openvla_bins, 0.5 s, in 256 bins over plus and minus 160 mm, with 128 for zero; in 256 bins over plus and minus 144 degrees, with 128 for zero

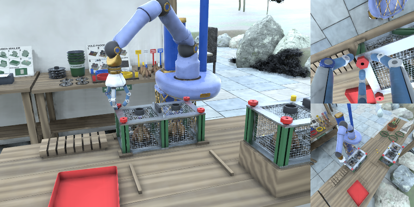R -174 4 1280, 3 94 34, 80 18 -57, 47, tips 0 -32 147, 28 16 147, -27 15 147. Base. Camera 584, -3 -94 -33

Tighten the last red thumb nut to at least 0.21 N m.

128 129 128 127 121 125 19 128 137 128 121 124 128 135 124 128 128 128 128
